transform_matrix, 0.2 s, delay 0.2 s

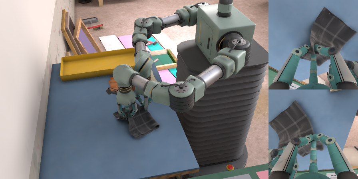R 448 164 64, 0 0 -100, -82 57 0, 1, tips 0 -6 146, 7 2 145, -10 7 147. L 543 207 64, -1 0 -100, -8 -100 0, 2, tips 0 10 146, 5 -3 147, -10 -4 146. Base. Camera 619 1151 961, -10 -78 -62, -98 16 -5
right matrix: -0.569 -0.822 -0.004 0.448 -0.822 0.569 0.002 0.164 0.000 0.005 -1.000 0.064; gripper: 0.001; thumb: 0.000 -0.006 0.146; index: 0.007 0.002 0.145; middle: -0.010 0.007 0.147
left matrix: 0.996 -0.085 -0.007 0.543 -0.085 -0.996 0.005 0.207 -0.007 -0.004 -1.000 0.064; gripper: 0.002; thumb: 0.000 0.010 0.146; index: 0.005 -0.003 0.147; middle: -0.010 -0.004 0.146
base: 0.000 0.000 0.000

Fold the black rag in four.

right matrix: -0.569 -0.822 -0.005 0.447 -0.822 0.569 0.002 0.162 0.002 0.005 -1.000 0.079; gripper: 0.008; thumb: 0.000 0.010 0.137; index: -0.013 -0.008 0.132; middle: 0.011 -0.006 0.132
left matrix: 0.996 -0.085 -0.008 0.544 -0.085 -0.996 0.005 0.207 -0.009 -0.004 -1.000 0.079; gripper: 0.008; thumb: 0.000 -0.006 0.138; index: -0.016 0.009 0.131; middle: 0.011 0.006 0.133
